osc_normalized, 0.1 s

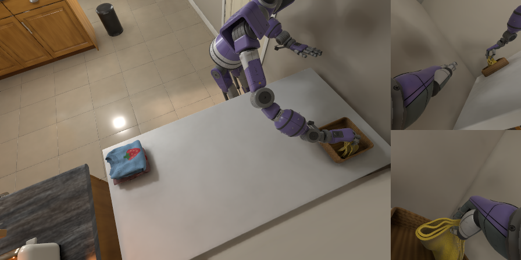R 701 -272 908, 65 34 -68, 61 31 73, 5, tips 17 40 123, 22 59 126, 4 59 127, -12 52 122. L 346 182 876, 69 -26 -67, -63 24 -74, 29, tips 55 -104 74, 27 -144 97, 4 -153 102, -17 -145 97. Base. Camera 339 -979 1833, -32 35 -88, 84 53 -9

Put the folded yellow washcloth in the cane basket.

[-0.018, 0.011, -0.006, 0.003, 0.008, -0.013, 1.00, 0.000, 0.000, 0.000, 0.000, 0.000, 0.000, 0.000, 0.000, 0.000, 0.000, 0.000, 0.000, 0.000, 0.000, 0.000, 0.000, 0.000, 0.000, 0.39, 0.000, 0.000, 0.000, 0.000, 0.000, 0.000, 0.000, 0.000, 0.000, 0.000, 0.000, 0.000, 0.000, 0.000, 0.000]
